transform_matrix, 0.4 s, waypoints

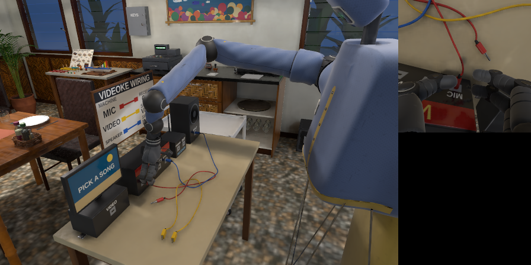R 800 22 84, 14 2 -99, -5 100 2, 25, tips 0 -25 158, 15 23 160, -15 23 160. Base. Camera 351 916 747, 22 -88 -42, -97 -23 -3
matrix: -0.988 -0.053 0.144 0.800 -0.051 0.998 0.023 0.022 -0.145 0.016 -0.989 0.084; gripper: 0.025; thumb: 0.000 -0.025 0.158; index: 0.015 0.023 0.160; middle: -0.015 0.023 0.160
base: 0.000 0.000 0.000

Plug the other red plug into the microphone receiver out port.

matrix: -0.827 -0.507 0.244 0.766 -0.497 0.861 0.107 0.056 -0.264 -0.033 -0.964 0.090; thumb: 0.000 -0.024 0.158
base: 0.000 0.000 0.001
